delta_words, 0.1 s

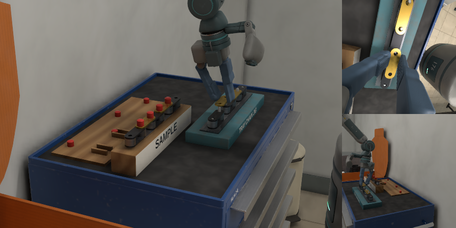R 145 470 1277, 25 97 4, 90 -21 -39, 20. Base. Camera 558, 0 38 93, 100 -1 0

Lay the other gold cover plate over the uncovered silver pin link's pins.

R down 4 away 1 tipaway 0 close 20 B500500500
